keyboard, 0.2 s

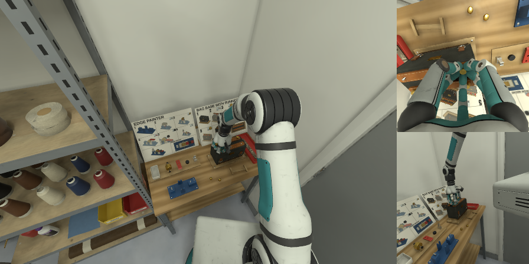R 137 786 561, 0 100 0, -72 0 69, 14, tips 0 -14 146, 14 -5 146, 9 12 146, -9 12 146, -14 -4 146. Base. Camera 953, 0 75 67, 100 0 0

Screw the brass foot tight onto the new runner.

> e22 x14
